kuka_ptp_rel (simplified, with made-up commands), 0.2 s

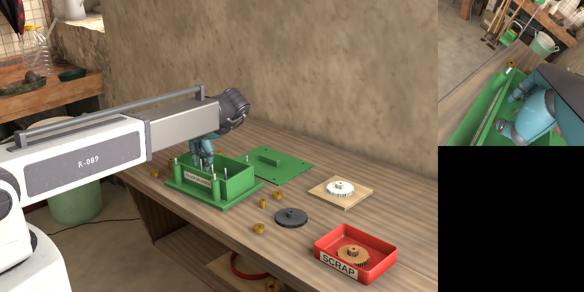R joints 4 84 209 37 -89 -88, 708 67 89, -11 2 -99, 11 99 0, 13, tips 15 25 122, 15 70 123, 6 36 87, -12 53 118, -24 56 104. Torso joints 659. Base. Camera -258 -791 743, 70 57 -42, 60 -79 -7

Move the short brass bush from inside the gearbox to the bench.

PTP_REL {A1 0.04, A2 -0.17, A3 -0.3, A4 0.00, A5 0.12, A6 -0.14}
GRIP(13.4)
SET_ring({ring_x -0.1, ring_y 1.0, ring_z 0.7})
SET_little({little_x -0.4, little_y 1.5, little_z 1.0})
